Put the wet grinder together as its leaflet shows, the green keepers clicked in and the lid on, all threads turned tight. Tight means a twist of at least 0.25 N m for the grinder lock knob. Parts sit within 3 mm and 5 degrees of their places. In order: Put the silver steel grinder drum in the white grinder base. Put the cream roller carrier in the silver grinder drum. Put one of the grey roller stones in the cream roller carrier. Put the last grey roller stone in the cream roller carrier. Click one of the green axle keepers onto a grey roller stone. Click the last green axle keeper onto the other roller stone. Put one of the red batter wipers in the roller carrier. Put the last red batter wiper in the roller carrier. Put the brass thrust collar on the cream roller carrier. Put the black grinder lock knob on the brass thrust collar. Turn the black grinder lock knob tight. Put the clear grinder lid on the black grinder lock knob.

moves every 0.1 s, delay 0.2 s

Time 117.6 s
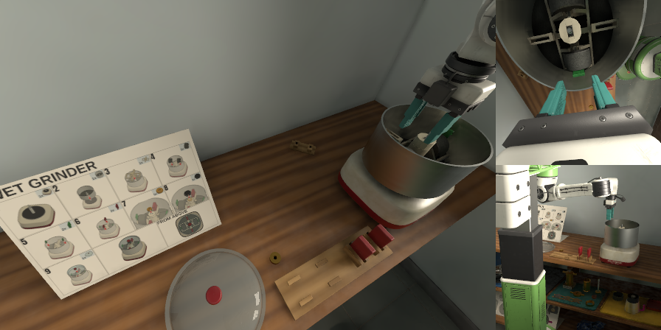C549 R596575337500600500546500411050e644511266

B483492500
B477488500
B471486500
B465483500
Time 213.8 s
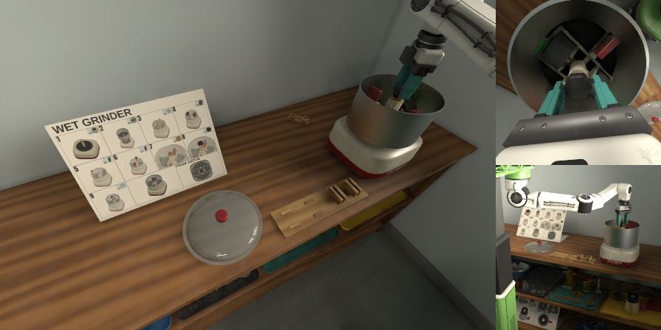C549 R618583393500600500501500400054e614536308

R499500500501443500500
R500499499501443500500e505493498
R500499500500447500500
R500499500500466500500
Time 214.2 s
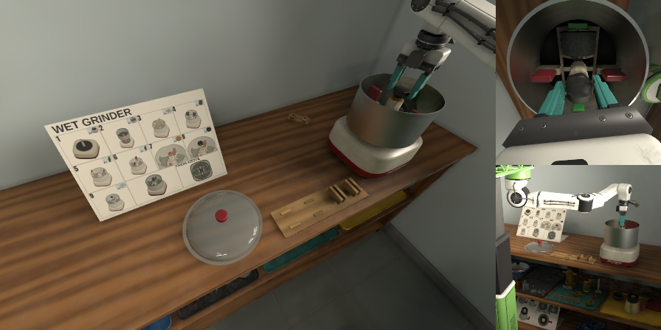C549 R618583393500600500574500433054e615535308

R500500500500487500500
hold
R500500500500500500460
R499500500500500500460
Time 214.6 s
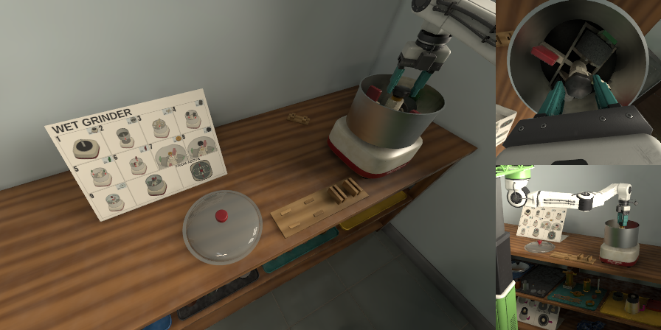C549 R618583393500600500595500467054e615534308

R500500500500500500460
hold
R500499500500500500460
R500499500500500500490
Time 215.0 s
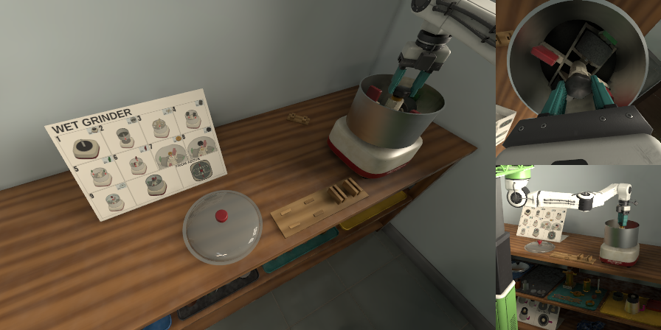C549 R618583393500600500595500468046e615534308

R500499500500500500490
R500499500500500500490
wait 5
R500499500500523500500
R500499500500545500500
R500499500500555500500e499503499
R500499500500555500500
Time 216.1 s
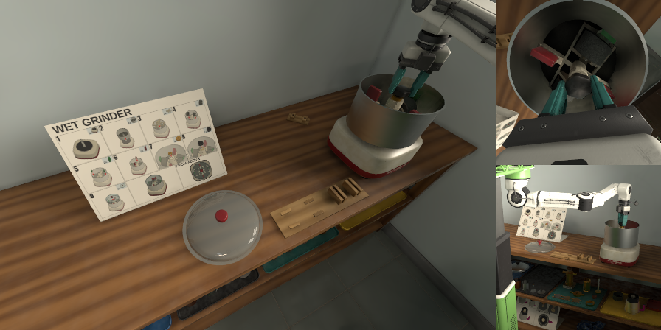C549 R618583393500600500585500448046e615535308

R500499500500555500500
R500499499500556500500e499505501
R500499499500556500500
R500499499500556500500
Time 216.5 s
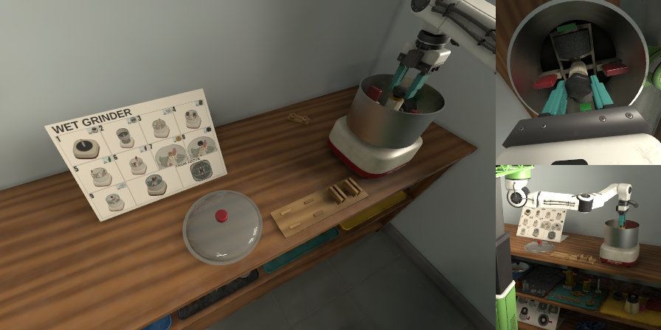C549 R618583393500600500523500403046e614537308

R500499499500555500500e499504500
R500499499500555500500
R500499499500556500500
R500499499500556500500e498505501
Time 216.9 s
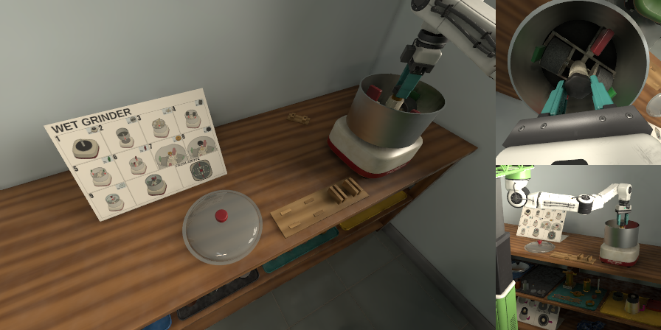C549 R618583393500600500445500416046e613539309

R500499499500556500500
R500499499500556500500
R500499499500555500500
R500499499500555500500e497505501
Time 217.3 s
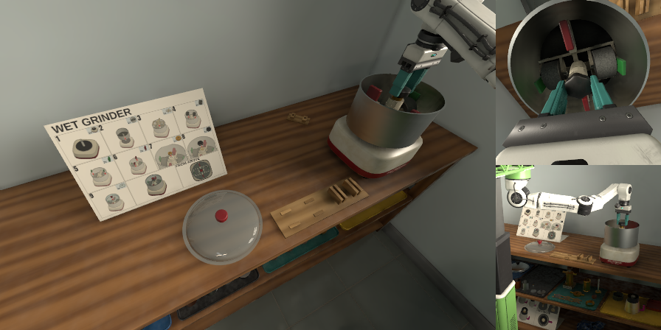C549 R618583393500600500402500482046e612542309

R500499499500556500500
R500499499500556500500
R499499499500556500500e495507503
R499499499500555500500
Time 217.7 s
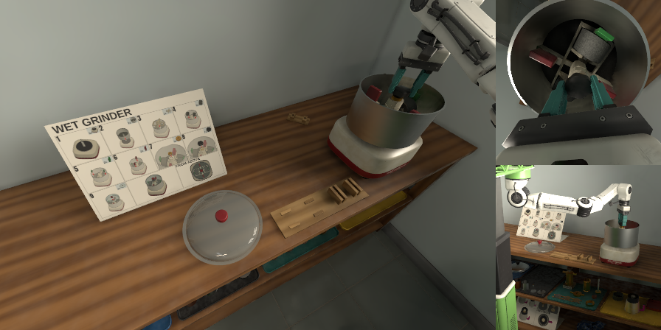C549 R618583393500600500419500558046e610545310

R499499499500555500500
R500499499500556500500e494506503
R500499499500556500500
R499499499500552500500
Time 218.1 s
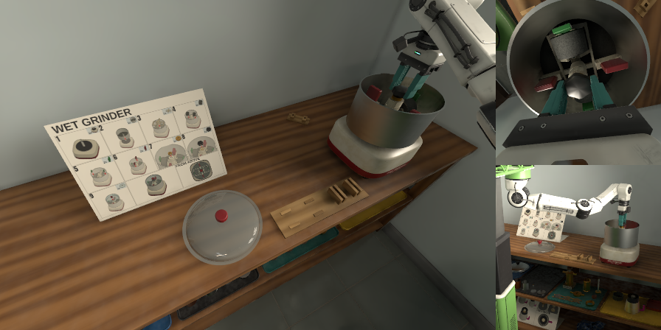C549 R618583393500600500486500599046e607547311

R499499499500533500500
R499499499500513500500
hold
hold
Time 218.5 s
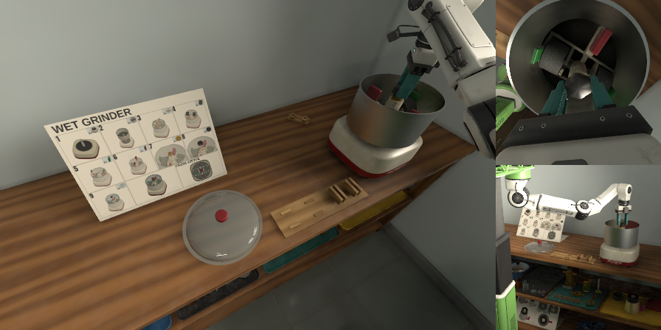C549 R618583393500600500543500590046e605549312

R500499499500515500500e500500500
R500499499500526501500
R499499499500521500500
R500499499500509500500
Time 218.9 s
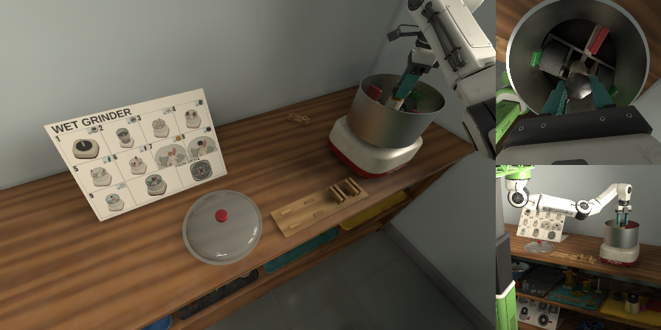C549 R618583393500600500555500584046e604549312

R500499499
hold
hold
R500499499500522500500
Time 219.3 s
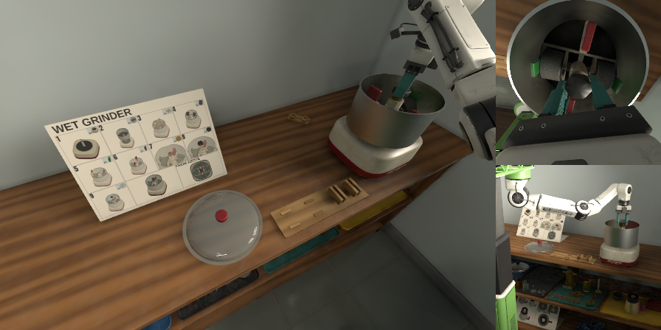C549 R618583393500600501565500576045e604550312

R500499499500541500500e495503503
R499499499500532500500
R500499499500514500500
R500499499
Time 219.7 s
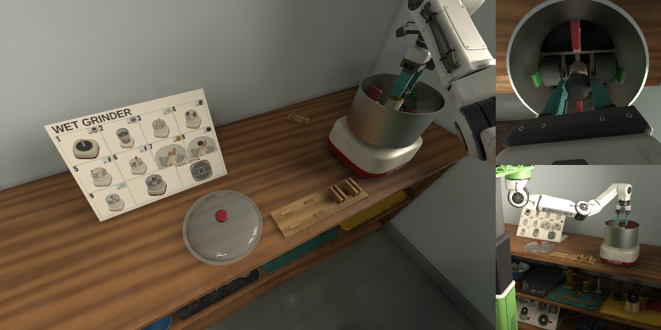C549 R618583393500600501588500548045e603551313

hold
hold
R500499499499502500513
hold
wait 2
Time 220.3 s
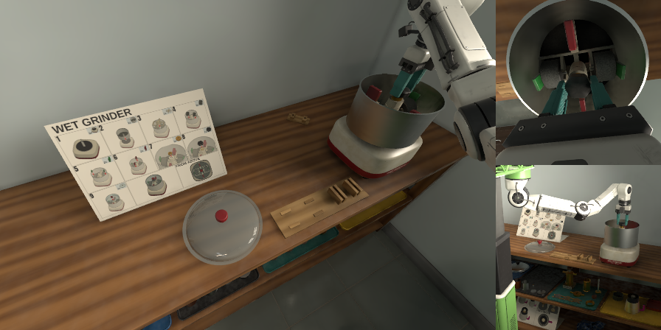C549 R618583393500600500589500546045e602551313

hold
hold
hold
hold
R500497500501498501500
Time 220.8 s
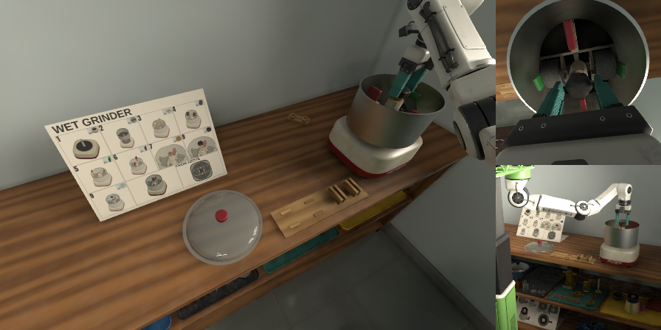C549 R618583393500600500589500545058e602550313

R499493501502495501500
R499488501503490502500
R498484500504486503500
R492483497505484504500
R483486492506484504500e516509487
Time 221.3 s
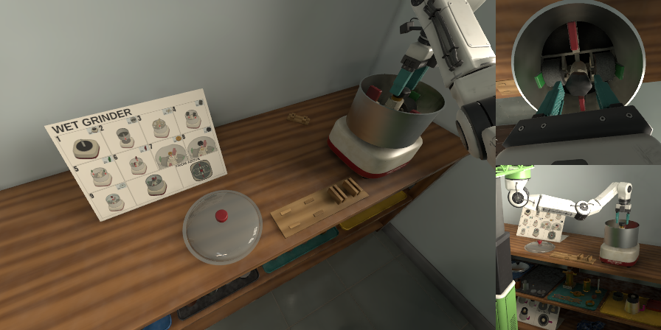C549 R617579393498600503584500554058e604550312

R468492484506485505500e524516478
R457497476506485506500e524522474
R449500473505485507500e517524476
R448500472505486507500e516517478
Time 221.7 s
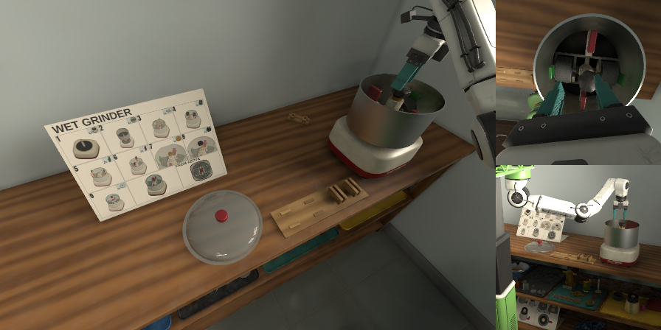C549 R608574389490599511570499571058e612556305

R448499472505486508500e519508478
R448500471504486508500e521501479
R448502472503486509500e520496481
R449505472503486509500e517495484
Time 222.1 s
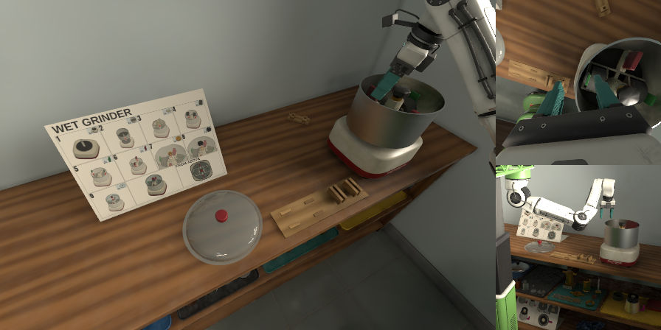C549 R587574377478596515554499584058e620561296

R450511472503486509500e508507486
R451517472503486509500e498522489
R451521473502486509500e491529491
R453522473502486509503e488530492
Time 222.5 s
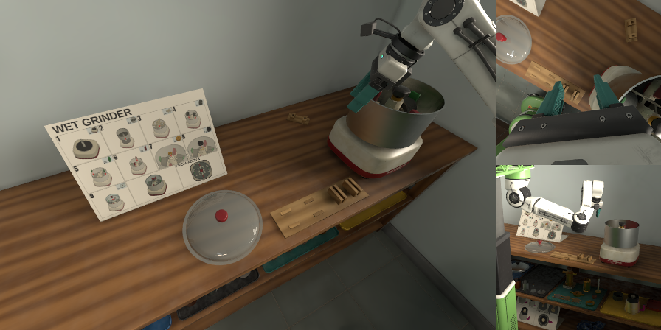C549 R566578366465592514536499593058e623564290

R453523474502486509500e486530492
R453523473501486509500
R453523473501486509500
R454523473501486509500
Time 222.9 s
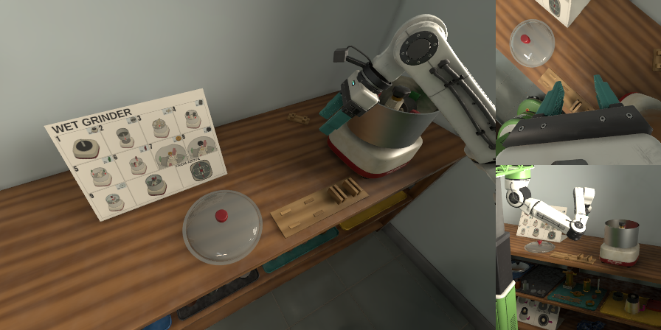C549 R546587354451587509516499599058e618576286

R454523473500486509500e481525493
R454522473499486509500e481522495
R455522472499486508500e480521495
R455523471499486508500e478521495
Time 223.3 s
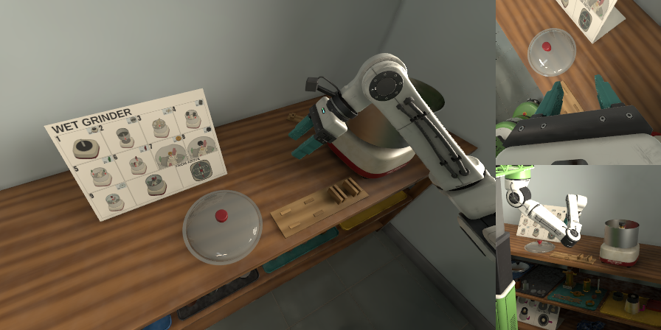C549 R526597343440580498496500600061e610587283

R455522472499486509500e477520495
R455522472498486509500e476519497
R455522472497486508500e476516498
R456523472497487508500e475514500
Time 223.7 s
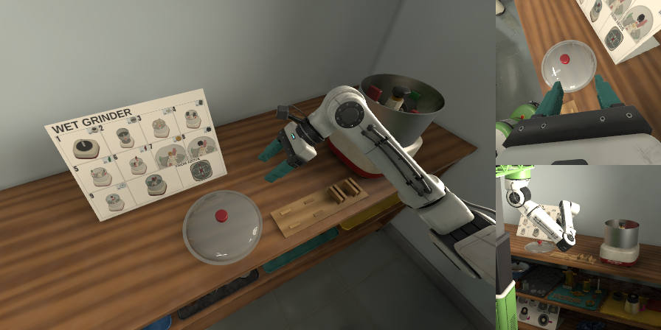C549 R507606331432572483476500597061e600596282

R456522472497487508500
R459521473497487507500
R466517477497489506500
R475512484498492505500
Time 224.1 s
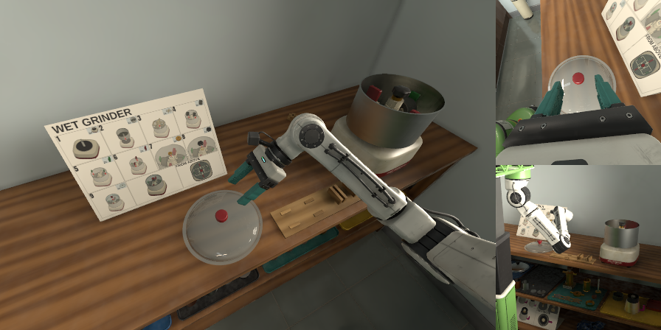C549 R489616319430562466457500590061e589601282

R486507491499496503500
R494503496
hold
hold
